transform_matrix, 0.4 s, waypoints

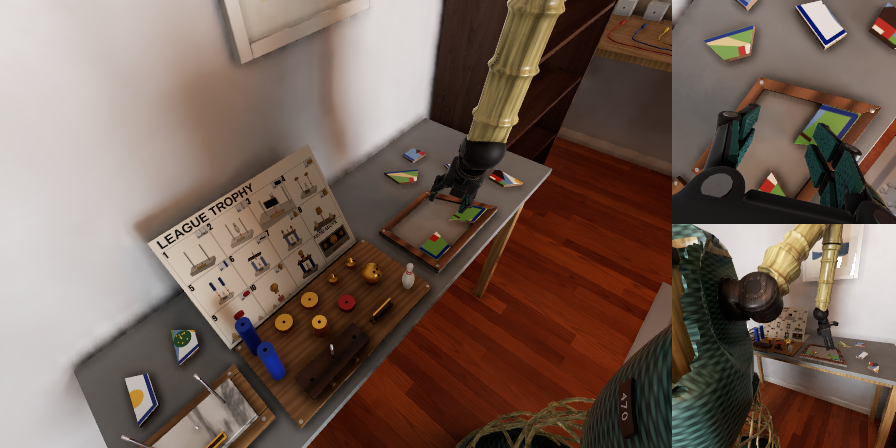R 492 -507 78, 22 -28 -93, -98 -3 -22, 70. Camera 421 223 755, 35 -58 -74, -90 -44 -8
matrix: -0.031 -0.976 0.217 0.492 -0.958 -0.033 -0.284 -0.507 0.285 -0.217 -0.934 0.078; gripper: 0.070

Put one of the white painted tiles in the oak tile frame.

matrix: 0.245 -0.923 0.298 0.498 -0.889 -0.337 -0.311 -0.587 0.387 -0.188 -0.903 0.081; gripper: 0.075
